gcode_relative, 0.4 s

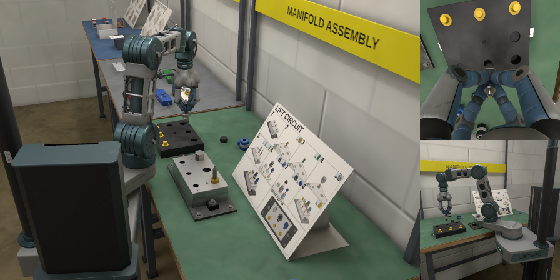R 511 -267 1047, 0 0 -100, 80 -60 0, 10, tips 0 -15 156, 15 0 157, 0 14 157, -14 0 157. Base. Camera -922 -248 1701, 87 -7 -49, -7 -100 1

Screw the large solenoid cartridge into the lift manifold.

G91 G1 X-96.4 Y-17.4 Z12.7 A0.1 B-0.2 C44.3 S0.0
